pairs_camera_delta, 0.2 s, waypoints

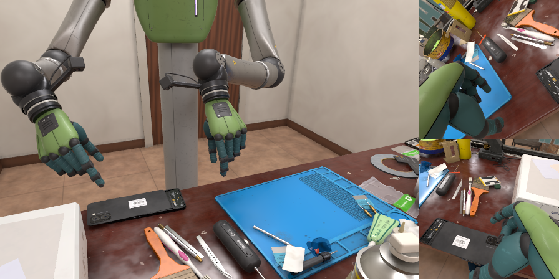R -220 56 570, 47 72 52, 34 39 -85, 59, tips 15 -4 125, 15 97 125, 7 44 74, -10 40 66, -22 39 59. L 19 53 634, 1 91 41, -32 -39 86, 29, tips 15 -16 124, 15 -77 125, 6 -44 74, -10 -40 66, -22 -39 60. Camera 382, 2 -91 -41

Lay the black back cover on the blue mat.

R: position x=-1 y=+20 z=-5 rotation rx=-1.6 ry=-2.4 rz=+4.1 grip=+1 thumb thumb_x=+0 thumb_y=+0 thumb_z=+0 index index_x=+0 index_y=+0 index_z=+0 middle middle_x=+0 middle_y=+0 middle_z=+0 ring ring_x=+0 ring_y=+0 ring_z=+1 little little_x=+0 little_y=+0 little_z=+0 | L: position x=+42 y=-30 z=+4 rotation rx=+0.2 ry=+0.1 rz=+0.0 thumb thumb_x=+0 thumb_y=+0 thumb_z=+0 index index_x=+0 index_y=+0 index_z=+0 middle middle_x=+0 middle_y=+0 middle_z=+0 ring ring_x=+1 ring_y=-1 ring_z=+0 little little_x=+0 little_y=+0 little_z=+0
